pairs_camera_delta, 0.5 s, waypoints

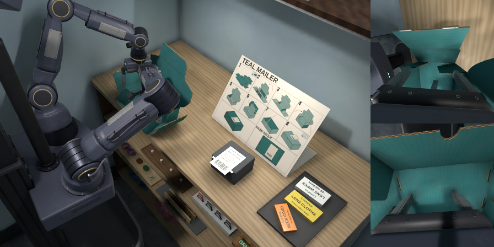R -143 -39 1497, 1 71 71, -55 -59 59, 100. L -219 -183 1524, -15 75 64, 87 -20 44, 110. Base. Camera 1043, -1 -71 -71

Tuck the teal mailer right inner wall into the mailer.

R: position x=+0 y=+11 z=+8 rotation rx=-0.4 ry=-0.1 rz=+0.1 grip=+1 | L: position x=-19 y=+20 z=+2 rotation rx=+1.4 ry=+1.9 rz=-2.0 grip=+1 | base forward=+0 left=+0 turn_left=+0.0
